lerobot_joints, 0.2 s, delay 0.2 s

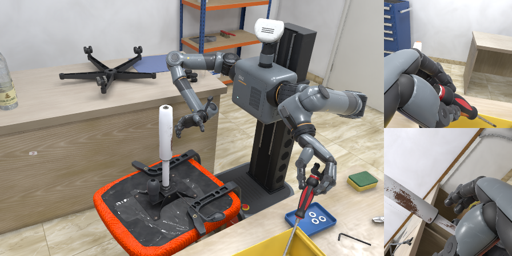R joints 82 55 -112 129 -36 -74 -145, 490 57 849, 45 89 -1, 89 -45 0, 83, tips 17 -3 123, 28 96 125, 6 96 125, -17 97 121. L joints 107 110 -89 81 -130 81 -66, 529 689 1052, 62 36 -70, 40 -91 -11, 18, tips 17 -31 123, 25 -65 124, 6 -64 124, -14 -43 56. Torso joints 423. Camera 1092 1025 1584, -45 -71 -54, -86 52 3
{"right_j1.pos": 81.9, "right_j2.pos": 54.7, "right_j3.pos": -112.5, "right_j4.pos": 128.8, "right_j5.pos": -35.9, "right_j6.pos": -73.7, "right_j7.pos": -144.9, "right_grip.pos": 86, "right_thumb_x.pos": 17.0, "right_thumb_y.pos": -2.9, "right_thumb_z.pos": 123.4, "right_index_x.pos": 28.1, "right_index_y.pos": 96.4, "right_index_z.pos": 124.8, "right_middle_x.pos": 5.6, "right_middle_y.pos": 96.3, "right_middle_z.pos": 124.8, "right_ring_x.pos": -17.1, "right_ring_y.pos": 96.9, "right_ring_z.pos": 121.2, "left_j1.pos": 107.4, "left_j2.pos": 109.6, "left_j3.pos": -89.1, "left_j4.pos": 80.5, "left_j5.pos": -129.8, "left_j6.pos": 81.3, "left_j7.pos": -65.5, "left_grip.pos": 18, "left_thumb_x.pos": 16.9, "left_thumb_y.pos": -30.6, "left_thumb_z.pos": 122.6, "left_index_x.pos": 25.2, "left_index_y.pos": -65.3, "left_index_z.pos": 124.2, "left_middle_x.pos": 5.6, "left_middle_y.pos": -64.3, "left_middle_z.pos": 124.4, "left_ring_x.pos": -13.6, "left_ring_y.pos": -43.3, "left_ring_z.pos": 56.1, "t1.pos": 423.1}

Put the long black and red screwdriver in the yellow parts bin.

{"right_j1.pos": 81.9, "right_j2.pos": 54.6, "right_j3.pos": -112.5, "right_j4.pos": 128.8, "right_j5.pos": -35.9, "right_j6.pos": -73.8, "right_j7.pos": -144.9, "right_grip.pos": 86, "right_thumb_x.pos": 17.1, "right_thumb_y.pos": -2.9, "right_thumb_z.pos": 123.4, "right_index_x.pos": 27.7, "right_index_y.pos": 96.6, "right_index_z.pos": 124.7, "right_middle_x.pos": 5.6, "right_middle_y.pos": 97.1, "right_middle_z.pos": 124.7, "right_ring_x.pos": -17.4, "right_ring_y.pos": 96.2, "right_ring_z.pos": 121.2, "left_j1.pos": 106.3, "left_j2.pos": 108.8, "left_j3.pos": -89.1, "left_j4.pos": 77.0, "left_j5.pos": -130.1, "left_j6.pos": 79.1, "left_j7.pos": -64.2, "left_grip.pos": 3, "left_thumb_x.pos": 21.0, "left_thumb_y.pos": -60.9, "left_thumb_z.pos": 108.9, "left_index_x.pos": 24.2, "left_index_y.pos": -48.3, "left_index_z.pos": 118.2, "left_middle_x.pos": 5.6, "left_middle_y.pos": -49.2, "left_middle_z.pos": 117.1, "left_ring_x.pos": -13.4, "left_ring_y.pos": -43.4, "left_ring_z.pos": 56.2, "t1.pos": 423.2}
